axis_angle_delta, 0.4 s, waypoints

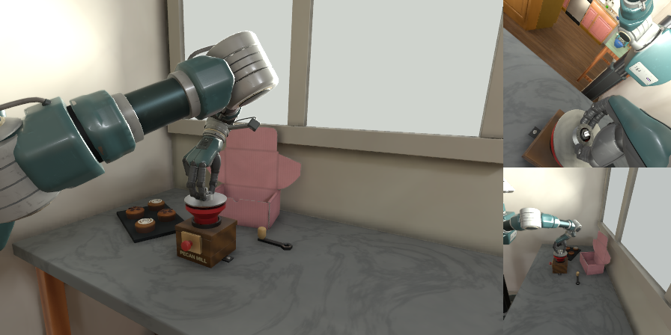R 479 -150 167, 0 2 -100, -100 0 0, 30, tips 15 24 124, 24 69 125, 6 70 125, -10 42 56, -22 42 51. Base. Camera -106 -576 398, 87 44 -23, 46 -89 1

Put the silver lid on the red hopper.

position: 0.0 0.0 -1.0; rotation: -0.77 -0.08 -0.64 0.6; gripper: 1.5; thumb: 0.1 1.7 -0.4; index: -0.1 -0.9 -0.2; middle: 0.0 -0.8 -0.2; ring: 0.0 0.0 0.0; little: 0.1 -0.1 0.1
base: -0.1 0.0 0.0
